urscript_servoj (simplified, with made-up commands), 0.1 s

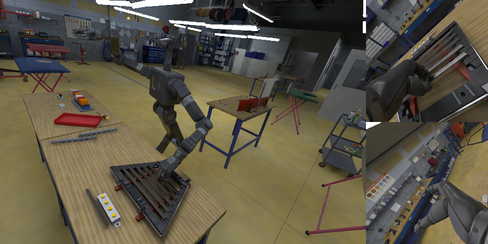R joints 106 48 -59 104 -142 84 -42, 553 -241 1531, 87 47 -11, 47 -88 -1, 96, tips 15 -12 123, 21 106 124, 4 106 125, -13 107 122, -28 104 102. L joints -28 47 41 87 74 -53 -31, 311 629 900, 13 0 -99, -99 -8 -13, 11, tips 15 -38 124, 22 -65 127, 3 -63 126, -10 -40 66, -21 -39 60. Torso joints 392. Base. Camera 716 1221 1587, -57 -71 -43, -81 56 15
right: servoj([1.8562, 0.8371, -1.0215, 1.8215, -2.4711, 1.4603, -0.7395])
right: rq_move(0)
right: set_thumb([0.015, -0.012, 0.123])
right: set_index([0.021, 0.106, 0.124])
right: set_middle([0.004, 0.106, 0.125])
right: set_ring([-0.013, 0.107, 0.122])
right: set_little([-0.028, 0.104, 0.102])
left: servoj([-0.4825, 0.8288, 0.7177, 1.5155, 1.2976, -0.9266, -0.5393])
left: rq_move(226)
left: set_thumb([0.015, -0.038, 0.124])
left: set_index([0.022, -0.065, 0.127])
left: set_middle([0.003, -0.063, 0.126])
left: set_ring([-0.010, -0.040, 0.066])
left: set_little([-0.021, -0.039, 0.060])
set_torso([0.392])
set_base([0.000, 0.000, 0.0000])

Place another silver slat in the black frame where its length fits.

left: servoj([-0.4825, 0.8279, 0.7171, 1.5167, 1.2964, -0.9262, -0.5383])
left: rq_move(255)
left: set_thumb([0.014, -0.041, 0.124])
left: set_index([0.022, -0.063, 0.127])
left: set_middle([0.003, -0.058, 0.124])
